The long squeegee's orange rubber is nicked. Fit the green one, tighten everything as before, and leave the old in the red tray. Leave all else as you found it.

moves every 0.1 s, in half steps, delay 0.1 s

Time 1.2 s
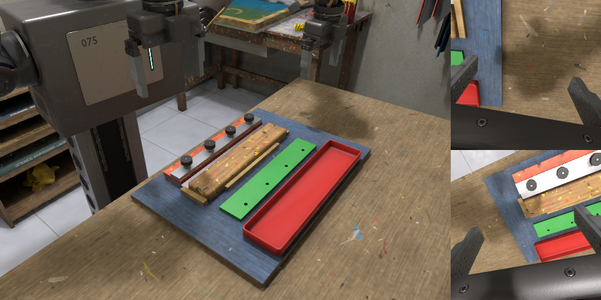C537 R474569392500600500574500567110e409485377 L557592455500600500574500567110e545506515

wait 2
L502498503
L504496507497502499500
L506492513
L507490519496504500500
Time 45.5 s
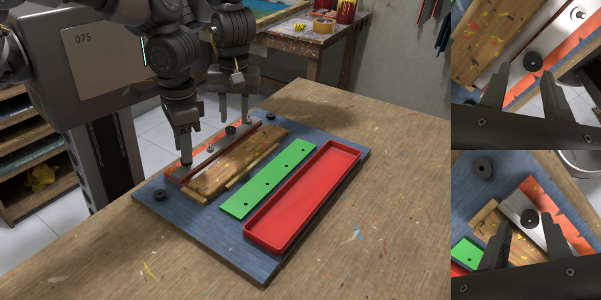C537 R476609393500600500470500595037e428513362 L501609424501600501403500522037e539515467

hold
R500500500500502500500 L500500500500500500500
hold
hold
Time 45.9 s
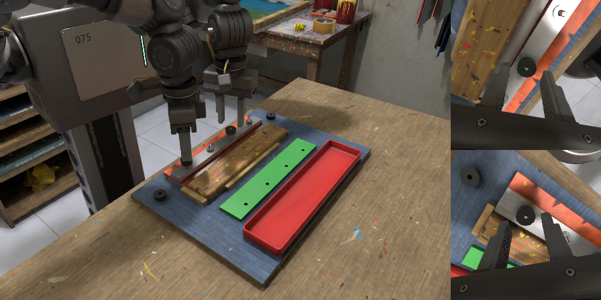C537 R476609394500600500486500599037e428514362 L500609423500600500407500537037e539515466

R499504498 L498504501
R499510498 L498510501
R499522498 L500522500
R500530500 L500530500
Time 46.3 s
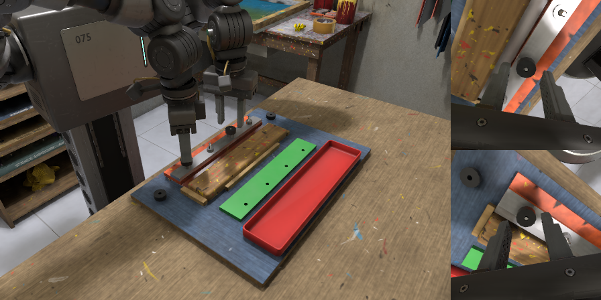C537 R476610394500600500486500599037e429514362 L500610423500600500407500536037e539516465

R500528500 L500528500
R500518500 L500518500
R498508501 L500508500
R498502501
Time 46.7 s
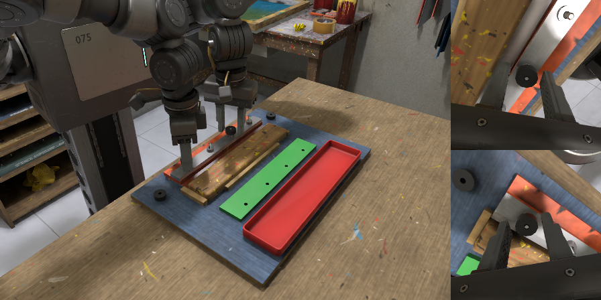C537 R476615394500600500486500599037e431518361 L500615423500600500407500536037e540520463

hold
R500500500500500500463 L500500500500500500463
hold
hold
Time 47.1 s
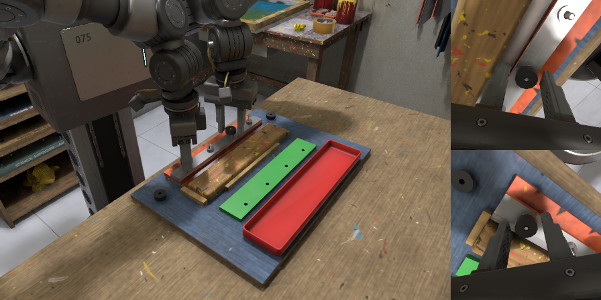C537 R476616394500600500486500599036e431518361 L500616423500600500407500536037e540520462

hold
hold
hold
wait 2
R499500498500452500500 L503498501500452500500
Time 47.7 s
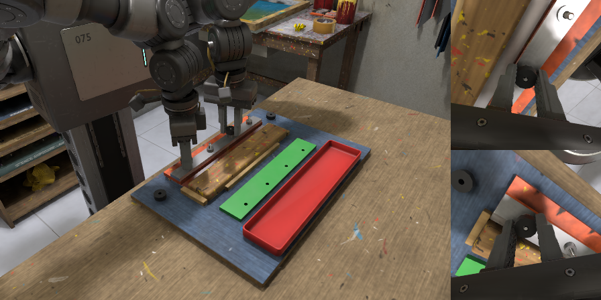C537 R476616394500600500485500599025e431518360 L500616423500600500407500536023e540520462

R499498498500402500500e499482513 L502498499500404500500e501498502
R499498498500378500500 L500498500500380500500
R499500498500378500500 L500498500500378500500
R499500498500378500500e499482517 L500498500500376500500e498498501
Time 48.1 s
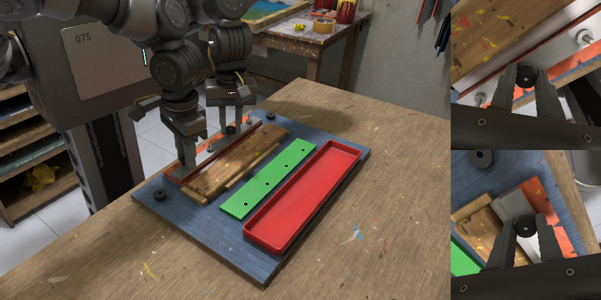C537 R476616394500600500436499577025e431516362 L500616423499600500401499483023e540520462

R499500498500380500500 L500498500500378500500
R499500498500378500500 L500498500500378500500
R499498498500378500500e499482520 L500498500500380500500e500500500
R501500497500378500500 L500498500500378500500
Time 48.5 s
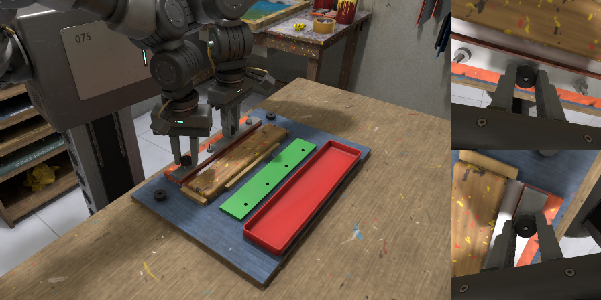C537 R476616394500600500400500500025e431513365 L500616423500600500451500413023e541521462

R502500499499378498500 L500498500500378500500
R502500499499378498500e499482520 L502498499500378500500e500500500
R502500499500378500500 L501498497500378500500
R502500499500378500500 L501498497500378500500e501498502
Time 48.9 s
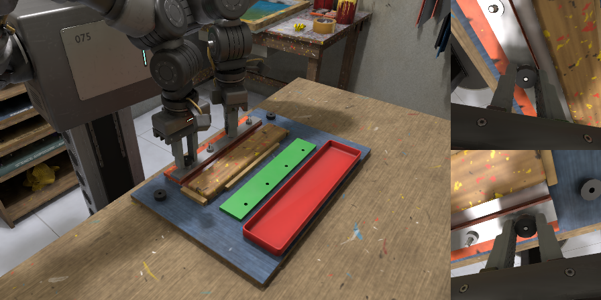C537 R476616394500600500437500422025e431509369 L500616423500600500536500407023e541521462

R502500499500378500500 L501498497500378500500
R502500499500378500500e499482520 L501498497500378500500e498498501
R502500499500386500510 L501498497500386500511
R502500499500420500500 L501498497500420500500
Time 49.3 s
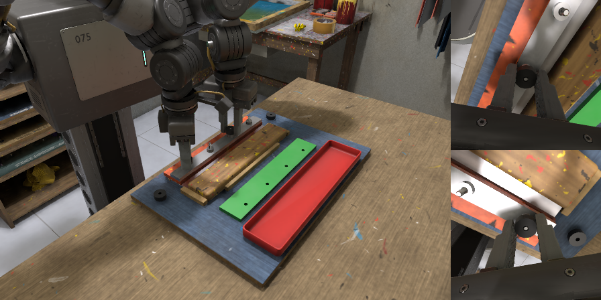C537 R476616394500600500519500402025e430506373 L500616423500600500595500467023e541521462

R502500499500468500500 L501498497500468500500
R500500500500536500500 L500500500500536500500e499496503
R498500501500590500500e499508487 L500500500500590500500
R498498501500618500500 L498500501500616500500
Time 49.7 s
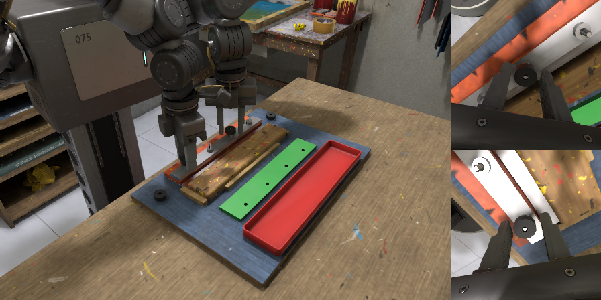C537 R476616394500600500542500409035e430505374 L500616423500600500600500492034e541521462

R500498500500622500500e500512481 L498500501500622500500e501498502
R502500499500622500500 L500500500500624500500
R500500500500622500500e501514483 L500500500500622500500
R498500501500622500500 L500500500500620500500
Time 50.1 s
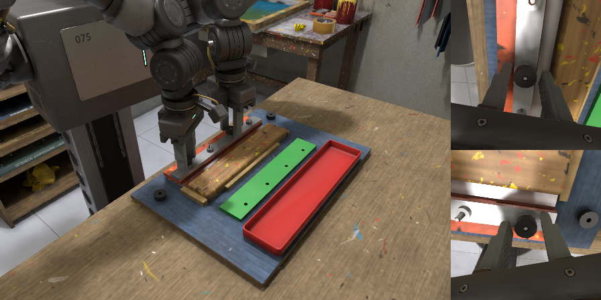C537 R476615394500600500459500409035e430508370 L500615423500600500558500419034e541521463

R497500499500622500500e500514486 L500500500500622500500e496494500
R500500500500620500500 L500500500500622500500
R500500500500622500500 L500500500500622500500
R500500500500622500500e503516486 L500500500500622500500
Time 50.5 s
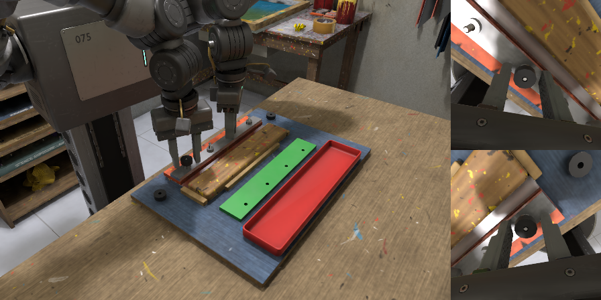C537 R476615394500600500404500473035e430511366 L500616423500600500475500403034e540520463

R500502500500622500500 L500500500500622500500
R500500500498622501500 L500500500500622500500e496494500
R498500501501620502500 L498500501500620500500
R498500501500620500500e502514489 L500498500500622500500
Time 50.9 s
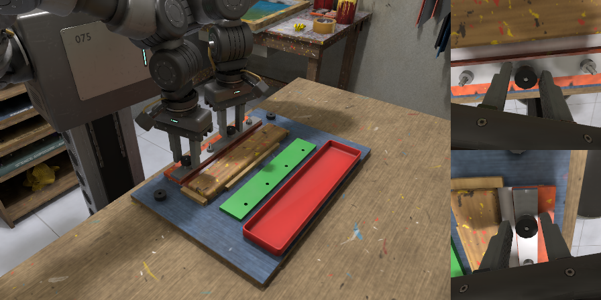C537 R476616394500600500418500558035e431515363 L500616423500600500410500457034e540520462

R500500500500616500465 L500498500500616500466
R500500500500580500500 L500500500500580500500
R500500500500530500500 L501502502500530500500
R500500500500464500500e500490507 L500500500500464500500e499496503
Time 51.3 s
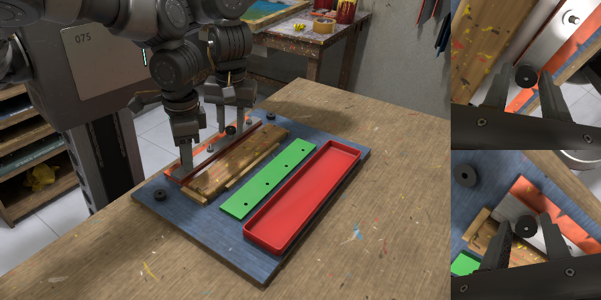C537 R476616394500600500480500598029e431518360 L500615423500600501405500532026e540520462

R500500500500410500500 L503500501500408500500
R500500500500382500500 L501500502500382500500
R500500500500378500500e498482515 L500500500500378500500e501500502
R500500500500378500500 L500500500500378500500
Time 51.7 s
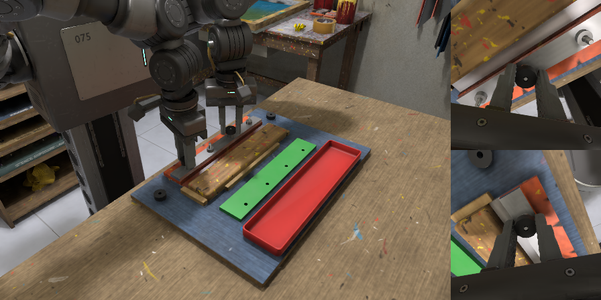C537 R476615394500600500435500576023e431516362 L500615423500600500402500482024e540520462

R500500500500378500500 L500500500500378500500
R500500500500378500500e500482519 L500500500500380500500e500500500
R500500500500380500500 L500500500500380500500
R500500500499378498500 L500500500500378500500
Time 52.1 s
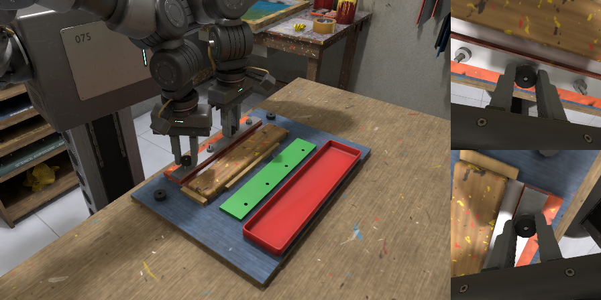C537 R476615394500600501400500499023e431512365 L500615423499600500451500413024e541520463

R500500500499378498500e499482520 L500500500500378500500e499500498
R500500500500378500500 L499500498500378500500
R500500500500378500500 L499500498500378500500
R502500499500378500500e499484520 L499500498500378500500e499500498
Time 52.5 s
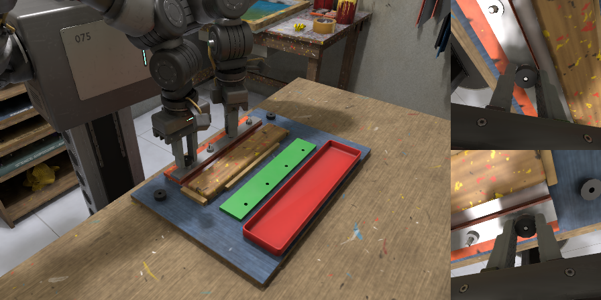C537 R476615394500600500437500423023e430509369 L500615423500600500535500406024e541520463

R502500499500378500500 L499500498500378500500
R502500499500378500500 L501500497500376500500
R500500500500384500511e497486518 L501500497500384500510e499500498
R500500500500422500500 L501500497500422500500
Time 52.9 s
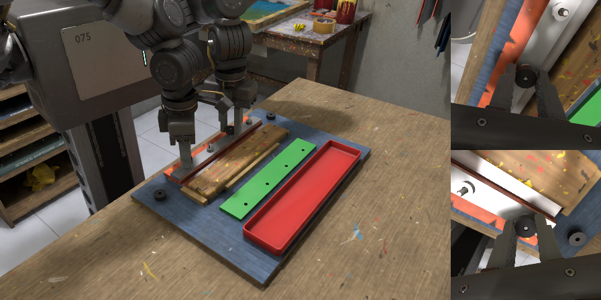C537 R476615394500600500519500402023e430506373 L500615423500600500595500468024e541521463

R500500500500470500500
R501500497500536500500 L501500497500536500500
R501500497500590500500e499508484 L500500500500590500500e500498500
R500498500500618500500 L500500500500618500500
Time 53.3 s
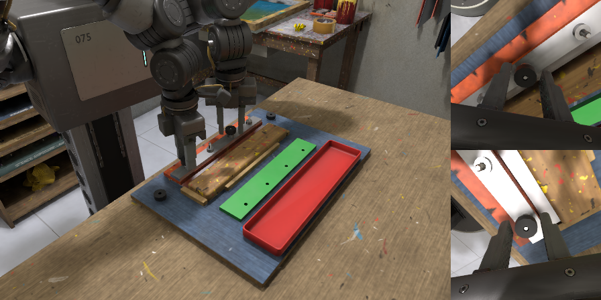C537 R476615394500600500542500409034e430505374 L500615423500600500600500492034e541521462

R500498500499622498500 L500500500500622500500
R500500500499622498500e499514484 L500500500500622500500e497496499
R500502500500622500500 L500500500500622500500
R498500501500622500500 L498498501500622500500
